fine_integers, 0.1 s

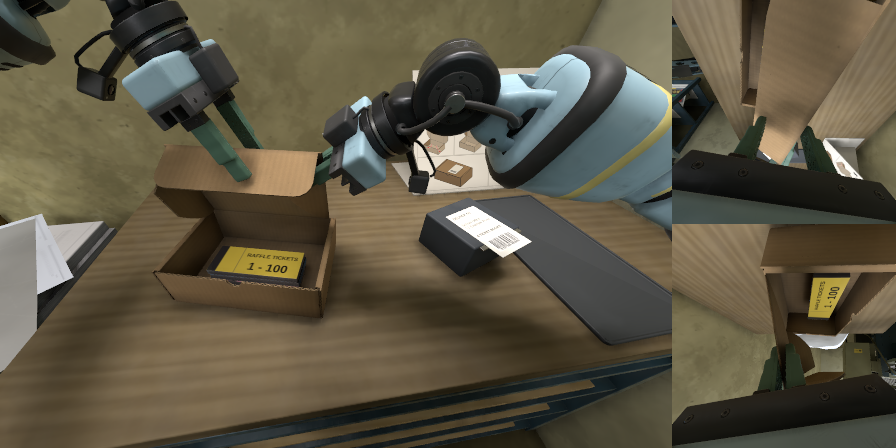R 555 35 178, 29 73 -62, -95 12 -30, 7. L 535 110 217, 4 -40 -92, 99 -9 8, 49. Base. Head -1 40. Camera 235 -2 353, 77 -1 -64, -2 -100 0
55459,3450,17799,-16161,15931,4316,702,53539,10969,21691,20765,18675,-3444,4909,0,0,0,-174,6953

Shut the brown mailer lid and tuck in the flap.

54333,3573,17057,-16194,15069,3199,0,52004,11134,20025,20870,18862,-2643,4794,1,-2,0,-177,6933
